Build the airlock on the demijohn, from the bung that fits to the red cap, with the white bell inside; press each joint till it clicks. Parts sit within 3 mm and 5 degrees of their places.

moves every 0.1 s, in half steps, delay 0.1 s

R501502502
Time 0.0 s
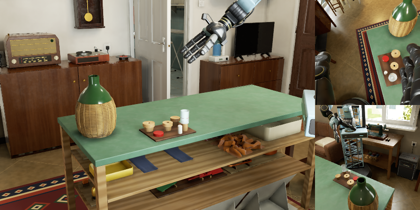C517 R541553613430561463471523593152t500408676i530590678m500590678r470590678e660442581

R499502503 B501500503
B504500510
B507500521
B511500532
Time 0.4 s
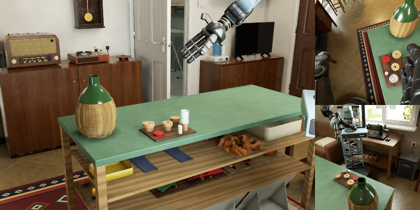C517 R539552610430561462469523593152t500408676i530590678m500590678r470590678e659442580

R498504501 B515501542
R498502501 B519501553
B522501560
B524501565
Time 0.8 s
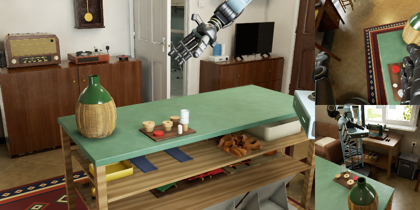C517 R528553592436561453458523588152t500408676i530590678m500590678r470590678e652442578

B525502570
R498504501 B526502575
B527502576
B528502577
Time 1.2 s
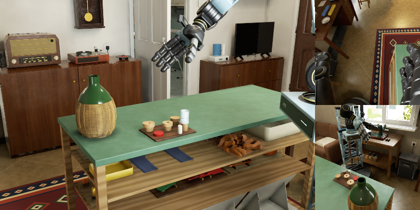C517 R514553560447561441440522577152t500408676i530590678m500590678r470590678e639442573

B528502577
B527502575
R499502503 B525502571
B524502566
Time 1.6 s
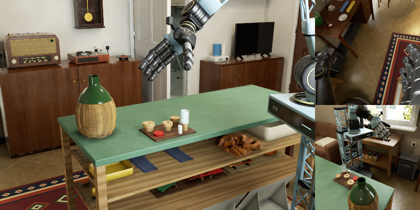C517 R508553524461561431425523562152t500408676i530590678m500590678r470590678e626442564

B522502560
B519501552
B515501543
R499502506 B512501534
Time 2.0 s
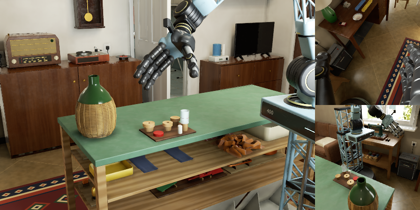C517 R508553496473561425416522549152t500408676i530590678m500590678r470590678e618442555

B509501524
R496502505 B505501513
B506501505
B516501501
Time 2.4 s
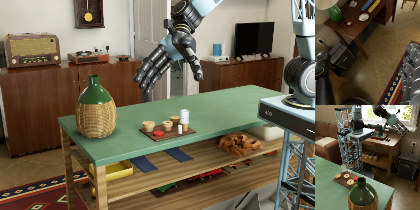C517 R509553486478561424413522543152t500408676i530590678m500590678r470590678e615442551

B531501499
B541500496
B541500495
R497506492 B530500497
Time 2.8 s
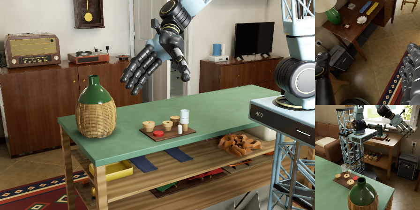C517 R497553481478561424413522543152t500408676i530590678m500590678r470590678e605442545

B514500498
hold
hold
hold
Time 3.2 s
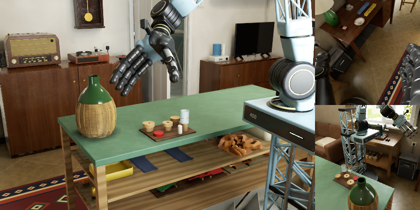C517 R493552480477561424413523544152t500408676i530590678m500590678r470590678e598442542

hold
hold
hold
hold
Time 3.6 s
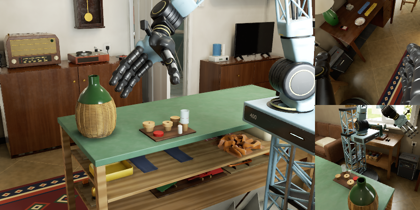C517 R493553477478561424413522543152t500408676i530590678m500590678r470590678e598442542

hold
hold
R497504499
Ri500503499r500503499
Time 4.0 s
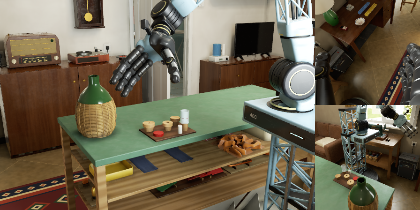C517 R493553478478561424413522543152t500408676i530590678m500590678r470590678e598442542

Ri500513494r500513494
R498502504i500520490r500520490
Ri500528483r500528483
Ri500521485r500521485
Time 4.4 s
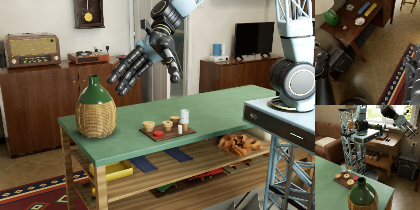C517 R493553479478561424413522543152t500408676i530606671m500590678r470606671e598442542

Ri500514489r500511491
Ri500505496r500505496
Ri500505496
Ri500503497r500507494
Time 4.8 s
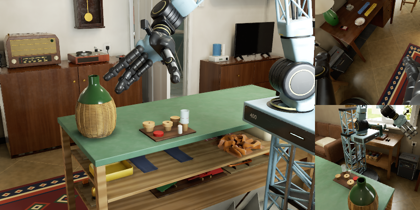C517 R493553479478561424413522543152t500407676i530623659m500590678r470619662e598442542

R499506510t500504500m500496500
R501510523502502499500t500507500m500493500
R502518541t500510500m500491500
R504526562503504498500t500510499m500490499
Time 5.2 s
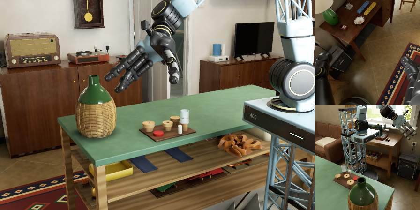C517 R493554482477562424413522544148t500413676i530622660m500584679r470625657e598442543

R505534579507506496500t500510499m500490499
R508538595508508495500t500508500m500490500
R510542602510508496500t500507500m500490500
R510544605511508495500t500506500m500489500
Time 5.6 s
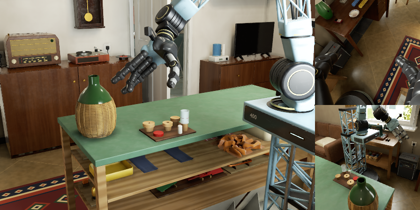C517 R495560499475565428416522549124t500424676i530622660m500572678r470625657e598442545

R510544605512510493500t500507500m500489500
R510544605512510493500t500507500m500489500
R510544605513510494500t500508499m500489500
R508544606515512493500t500508500m500488500
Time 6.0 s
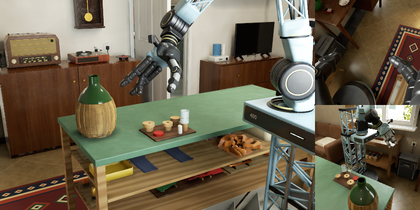C517 R498568518473570434420522556106t500430676i530622660m500560678r470625657e596442547

R508544606515512493500t500509500m500488500
R508544606515512493500t500509500m500490500
R509544603515512493500t500509500m500495500
R510544605515512493500t500509500m500497500
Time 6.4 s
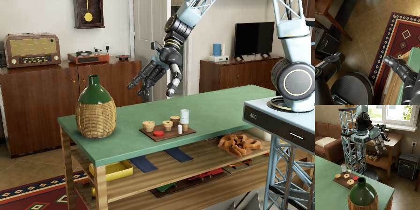C517 R501577543471578444427519565081t500441676i530622660m500545678r470625657e593443550

R508544606516512492500t500509500
R507544604516512492500t500510500
R507546604516514492500t500502500m500494500
R509546603515514493500t500511498i500499500m500480496r500497503
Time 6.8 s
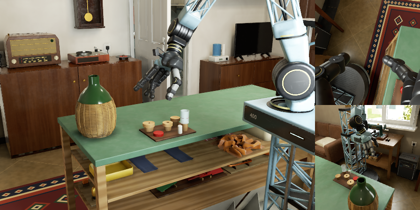C517 R503586564470584455433516573069t500451676i530622660m500543678r470625657e587444554

R509548603515512493500t500502500i500503497m500501500r500500499
R508548602515512493500t500505500m500500499r500500499
R507550604515512493500t500500501m500511502r500502498
R508552602515512493500i500503497
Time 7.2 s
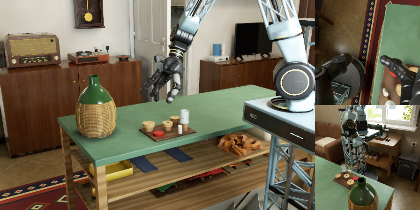C517 R506596586471589465441512580059t500456676i530620661m500537677r470623657e579447560

R506554600515512493500i500503497
R505554598515512493500
R506558596513512494500i500503497
R507560593514510496500
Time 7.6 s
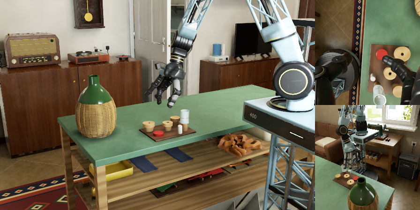C517 R508606607473593476448507585064t500455676i530619662m500543678r470625657e569453567

R507564590512510497500i500506495
R506570588511510495500i500507494
R503572576510508496500i500508493
R500570557508506497500i500503497
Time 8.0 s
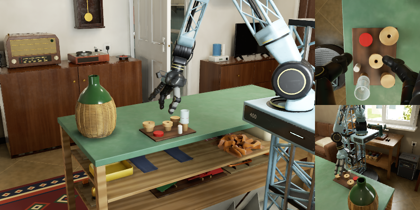C517 R511620626475595484454503589064t500455676i530623659m500543678r470625657e558461577

R502558537506506498500
R497544518
R495528508
R497514502
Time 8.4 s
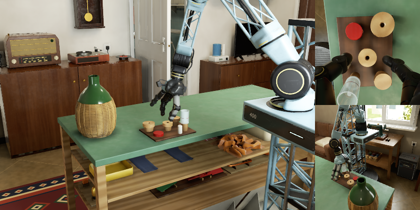C517 R511630633475596487456501590064t500455676i530624657m500543678r470625657e552468585

R498506501502500499500
hold
hold
R499510503
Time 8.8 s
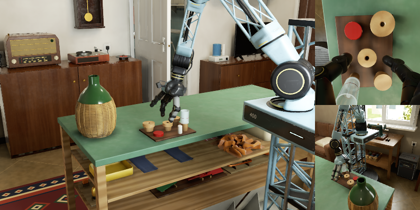C517 R511631633475596488456500590064t500455676i530625657m500543678r470625657e551469586

R502520503
R504532502
R501538502
R499536503
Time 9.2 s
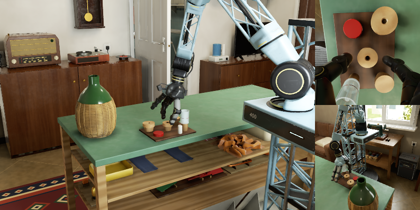C517 R512635633475596488456500590064t500455676i530625657m500543678r470625657e550470588

R497530502
R497518502
hold
hold
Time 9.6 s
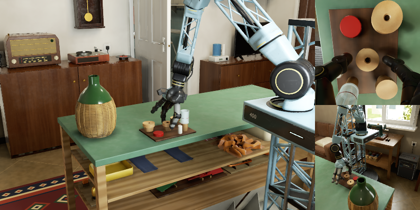C517 R512640633475596488456500590064t500455676i530625657m500543678r470625657e548474591

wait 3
R494506502
hold
R495506503
hold
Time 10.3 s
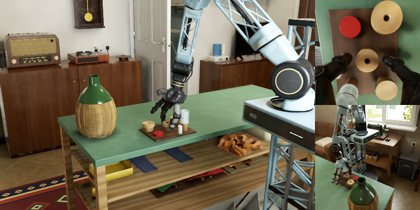C517 R512640633475596488456500590064t500455676i530625657m500543678r470625657e548474592

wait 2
R497502499t500504500m500497500
R499502498t500505500m500495500
Rt500505500m500495500
Rt500506500m500495500
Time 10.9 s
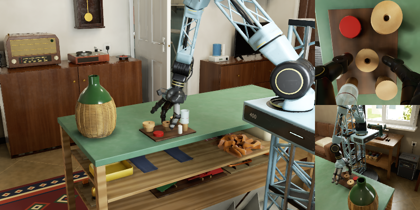C517 R512640633475596488456500590061t500457676i530625657m500542678r470625657e548474592

Rt500506500m500495500
Rt500506500m500495500
Rt500506500m500494500
Rt500501500m500494500
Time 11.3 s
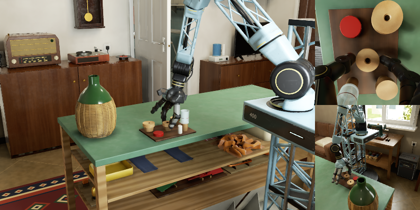C517 R512640633475596488456500590048t500464676i530625657m500535678r470625657e548474592

Rt500510497i500497502m500485496r500497503
Rt500521493i500493506m500470489r500493506
Rt500530489i500493506m500459482r500493506
R498500501i500492506r500492506
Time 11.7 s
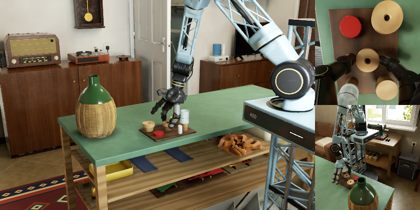C517 R512640633475596488456500590043t500466676i530620660m500532678r470621660e548474592

R498492501t500529490i500492506m500458482r500492506
R498480501i500492506r500492506
R497470502i500492505r500492505
R497464502i500492505r500492505
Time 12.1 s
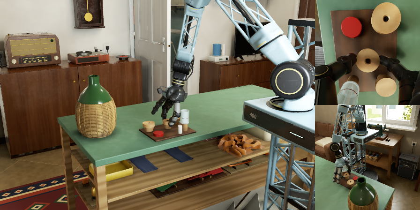C517 R513637633475596488456500590042t500467676i530611668m500532678r470611667e549472590

R496478500i500492505r500492505
Ri500492505r500492505
R497504502i500492504r500493504
hold
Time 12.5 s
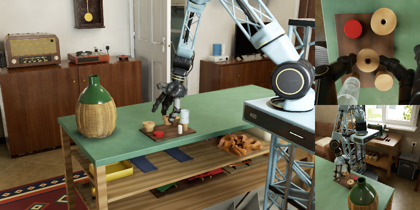C517 R512633633475596488456500590041t500467676i530601674m500532678r470602673e551469587

R498502501
Ri500497501r500498501
R496496500
R496484500500502500500
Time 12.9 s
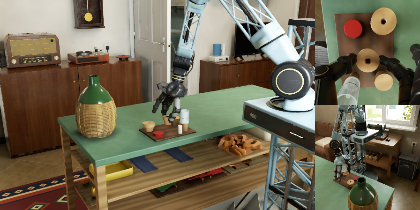C517 R512632633475596488456500590041t500467676i530596676m500532678r470598675e551469587

R491466501500504500500
R487450501500504500500
R474434500500508500500
R458422498500510500500
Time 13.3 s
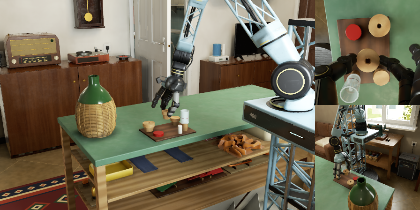C517 R511625633475596489458500591041t500467676i530595676m500532678r470598676e554466583

R444418498502512499500
R435420498502514499500
R427426497500516500500
R420430496500516500500
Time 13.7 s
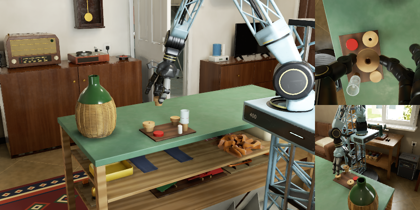C517 R499606632473596493468499595041t500467676i530595676m500532678r470598676e558460571

R417434496502516499500
R412438496502516499500
R411440497500516500500e498494449
R408444497500518500500e492498450
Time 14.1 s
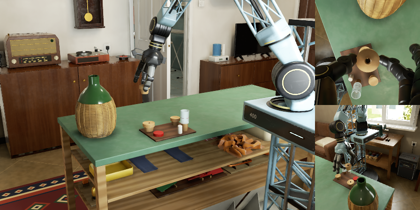C517 R482591631473596496480498598041t500467676i530595676m500532678r470598676e556459563

R405448496502518499500
R405448496503516501500
R405450496501514502500
R404450497501514502500
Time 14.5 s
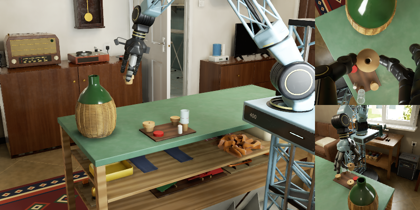C517 R463579631473596501492497600041t500467676i530595676m500532678r470598676e549462556

R404452497501514502500
R402454495503514501500
R411462497503512501500
R421472498501508502500
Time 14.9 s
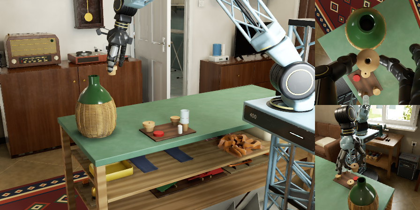C517 R444568630474596504503496600041t500467676i530595676m500532678r470598676e541468553

R438486499
R458502501500502500500
R476512503500502500500
hold
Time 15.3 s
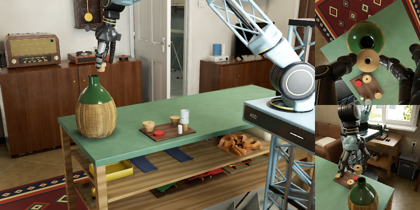C517 R433566629474596505506496600041t500467676i530595676m500532678r470598676e534474554

hold
hold
hold
hold
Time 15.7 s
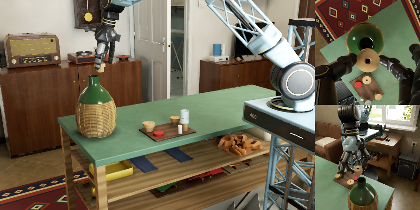C517 R433566629473596505506496600041t500467676i530595676m500532678r470598676e533475554

R486504500
R473506498
R460510497
R457514496
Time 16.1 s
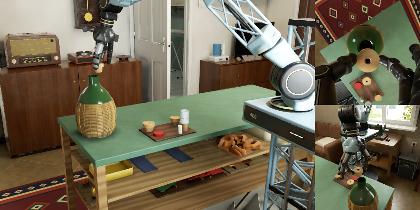C517 R430566629473596505506496600041t500467676i530595676m500532678r470598676e532476554

R468520501501500502500
R482526502
R492526503
R494524502
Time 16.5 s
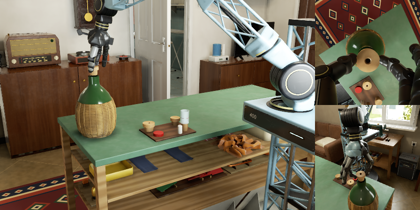C517 R425570629473596506506496600041t500467676i530595676m500532678r470598676e528480555

R496526500
R496526500
R496526500
R496524500t500521494m500467488
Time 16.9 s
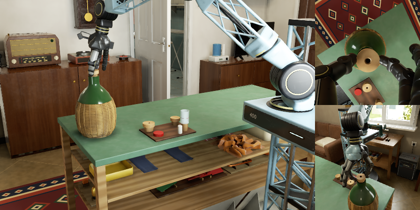C517 R425574629473596506506496600041t500467676i530595676m500532678r470598676e527481556

R496518500t500507498m500488497
Rt500499500m500500501
R496508500m500501500
Rt500499500
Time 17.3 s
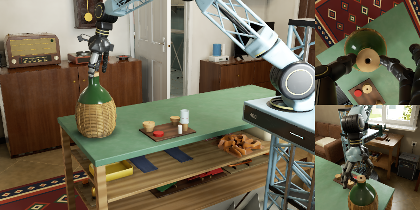C517 R425577629473596506506496600045t500466676i530595676m500534679r470598676e527482556

R497502502m500500499
R497494502t500497500m500502500
R497482502t500495500i500510495m500504500r500509495
R497474502t500504499i500529481m500493498r500526482e518476477
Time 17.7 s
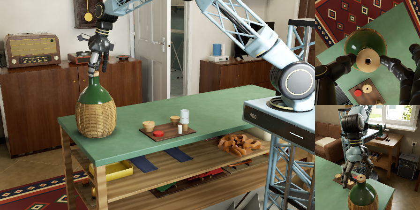C517 R425576629473596506506496600049t500464676i530595676m500536678r470598675e527482555

R497476502t500516496i500522486m500476493r500520487
R497486502t500501500i500519486m500499500r500517487
R498494504497500499500t500499501m500504502
R498498504t500499502m500506503
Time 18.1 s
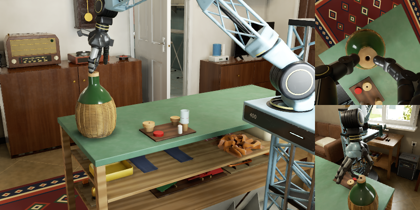C517 R425571629473596506506496600033t500470674i530621659m500526676r470621660e528481555

Rt500503501m500497501r500502498
hold
Rt500505500m500496500
Rt500505499i500499501m500492498r500499501
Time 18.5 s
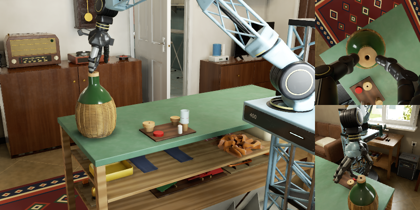C517 R425570629473596505506497600033t500471676i530624657m500527678r470624657e528481556

Rt500516495i500496504m500477492r500495505
R494504499t500501500i500501500m500499500r500501500
R494508499
R496516500m500511504
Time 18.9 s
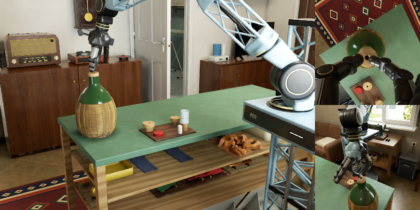C517 R425570629473596505506497600014t500479674i530624658m500516675r470623658e528481555

R496520500
R496522500
R496530500
R496536500m500502502
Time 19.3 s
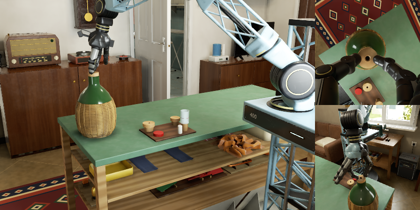C517 R425572629472596505506496600024t500475675i530625657m500522676r470623658e527481555

R496538500
R496540500m500504504
R496542500t500500501
R496540500m500504505
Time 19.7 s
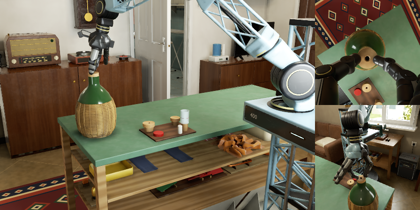C517 R425572629471596507506495600024t500474675i530625657m500522676r470623658e527481555

R495528503t500500501m500505505
R496516500
R496502500m500506505
R496492500m500507504
